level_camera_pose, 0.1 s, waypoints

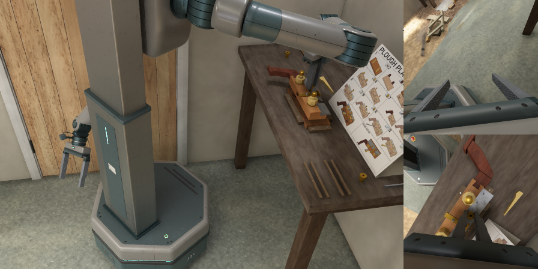R 466 946 1346, 0 100 0, 81 0 59, 20. L -544 1454 1262, -18 77 -61, -79 26 56, 128. Base. Camera 1845, 2 67 74, 100 -3 0
R617736586500600500581500559020 L364863566482577439421526556128 B500500500

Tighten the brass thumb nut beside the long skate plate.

R617736586500600500598500521000
